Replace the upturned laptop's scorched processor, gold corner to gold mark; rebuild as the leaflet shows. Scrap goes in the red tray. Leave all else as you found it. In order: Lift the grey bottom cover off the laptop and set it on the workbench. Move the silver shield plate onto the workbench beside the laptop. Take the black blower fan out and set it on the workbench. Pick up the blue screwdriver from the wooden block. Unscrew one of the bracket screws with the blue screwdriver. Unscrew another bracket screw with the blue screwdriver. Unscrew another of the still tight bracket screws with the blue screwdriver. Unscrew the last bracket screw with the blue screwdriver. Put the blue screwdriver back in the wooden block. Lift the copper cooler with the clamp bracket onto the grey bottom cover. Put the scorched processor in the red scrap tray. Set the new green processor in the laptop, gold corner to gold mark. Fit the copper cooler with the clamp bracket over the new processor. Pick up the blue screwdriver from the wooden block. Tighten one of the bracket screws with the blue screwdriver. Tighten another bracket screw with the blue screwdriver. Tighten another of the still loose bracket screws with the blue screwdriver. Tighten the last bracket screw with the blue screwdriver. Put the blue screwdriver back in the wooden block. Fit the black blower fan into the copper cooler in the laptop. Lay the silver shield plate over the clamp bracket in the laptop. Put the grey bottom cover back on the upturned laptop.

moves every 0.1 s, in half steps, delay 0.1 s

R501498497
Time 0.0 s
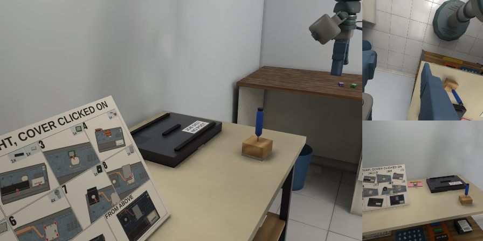C519 R624553519500600500446500416090e649429449

E497490
E489469
E482448
E479440
E484454
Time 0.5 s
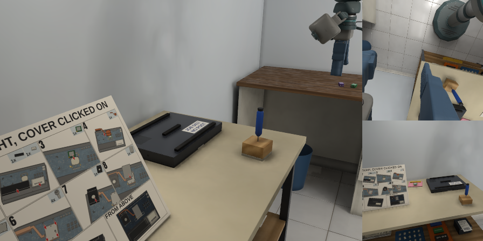C519 R624554519500600500446500416090e649429449

hold
hold
hold
hold
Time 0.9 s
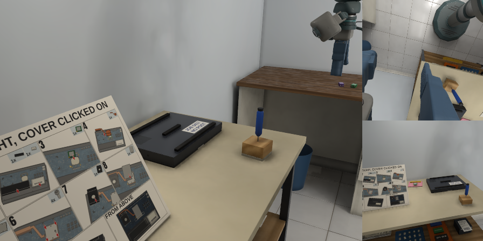C519 R624554519500600500446500416090e649429449

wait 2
E502502
E516518
E543546
E576582
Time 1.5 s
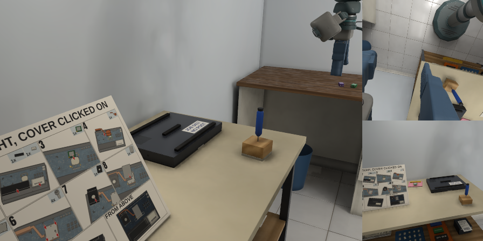C519 R624554519500600500446500416090e649429449

E607614
E627636
E633643
E623633
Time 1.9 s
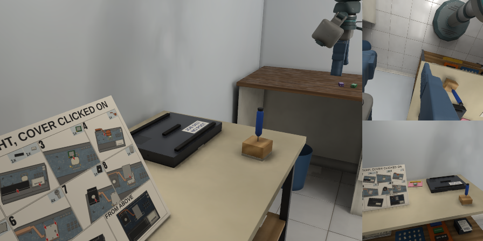C519 R624554519500600500446500416090e649429449

E600608
E566571
hold
hold
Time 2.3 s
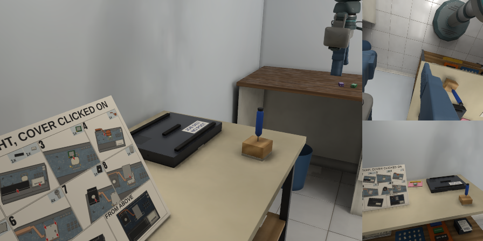C519 R624554519500600500446500416090e649429449

hold
hold
hold
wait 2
B505501500
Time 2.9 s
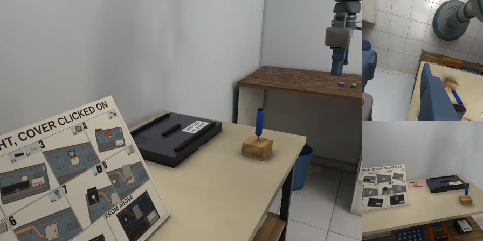C519 R624554519500600500446500416090e649429449

B516503500
B531505500
B544507500
B554508500
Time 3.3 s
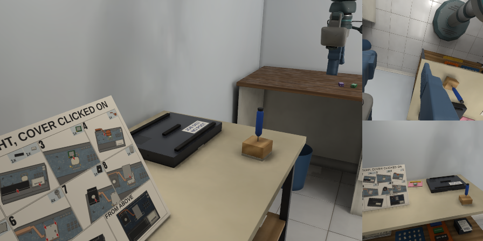C519 R619553521500600500446500416090e644429452

B562510500
B566510500
B566511501
R502496496 B561510501
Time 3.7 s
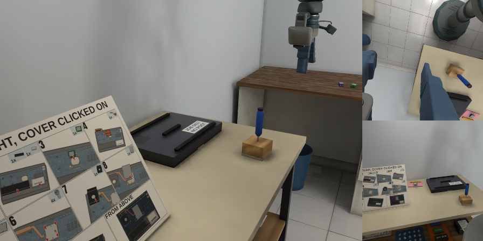C519 R597554531500600500446500416090e622429461

B555509500
B545507500
B532505500
B517502500
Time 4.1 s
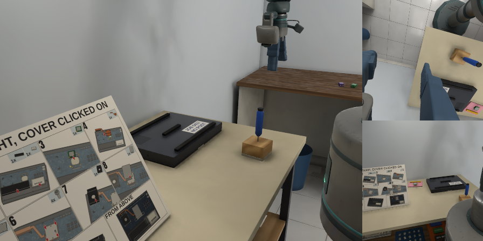C519 R576554540500600500447500416090e601429470

hold
hold
hold
hold
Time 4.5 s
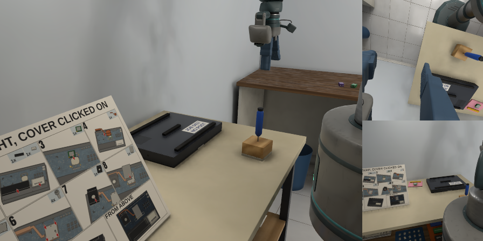C519 R573553541500600500446500416090e598429471

hold
hold
hold
R501498497
R501508497e498512504
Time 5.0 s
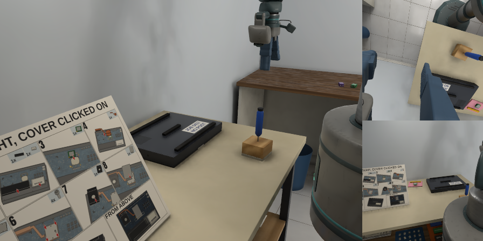C519 R572553541500600500447500416090e597429472

R501524497e498528504
R501540497e498544504
R501550497e497550507
R501550497e497550507
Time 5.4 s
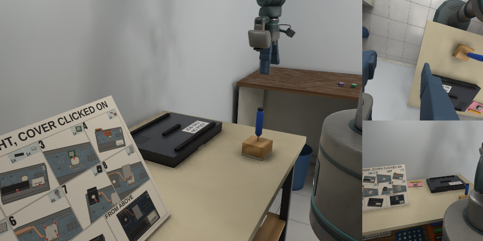C519 R572558541500600500446500416090e597433472

R501546497e498548504
R501544497e499548503
R501542497e499548503
R501542497e499546503
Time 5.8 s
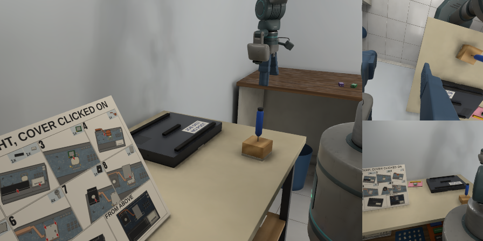C519 R572569541500600500446500416090e597443473

R501534497e499544498
R501520497e501534494
hold
hold
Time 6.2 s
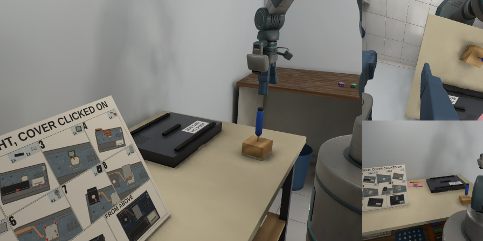C519 R572576541500600500446500416090e597451472

hold
hold
hold
R489500493503492498500
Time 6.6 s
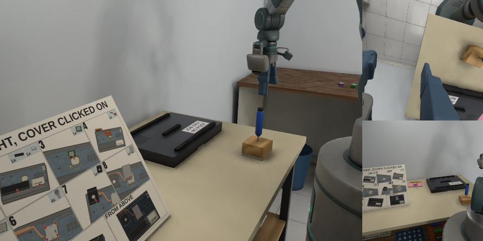C519 R572576541500600500446500416090e597451472

R474502488506484494500
R457506484509476492500
R451508482510470490500
R447510480512466487500
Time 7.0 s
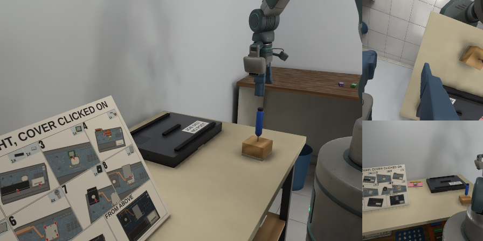C519 R568577540503600504455505411090e594451470

R443508479511466486460
R443508478512466485460
R444508480510466484460
R444510481508466484460
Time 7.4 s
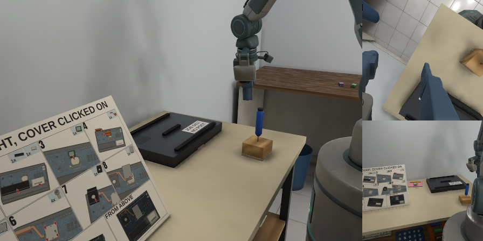C519 R556579536511599513478515404081e587452467

R444508482509468484464
R443508481508468483500
R442508480507468483500
R442508479506468482500
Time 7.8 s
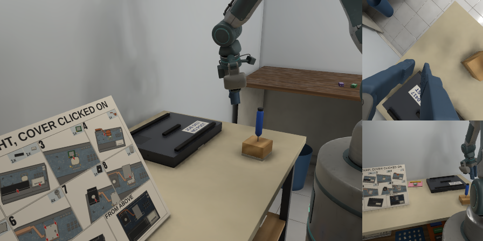C519 R545581533518596522502522403020e578454465

R443508480507468480500
R444508481506468478500
R444510480505468479500
R443508480504468478500
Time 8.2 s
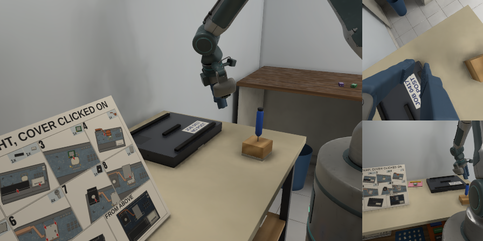C519 R533583529526592531527524407020e568458463

R443508479504470478500
R444508479504470476500
R443508482503470475500
R443508481503470475500
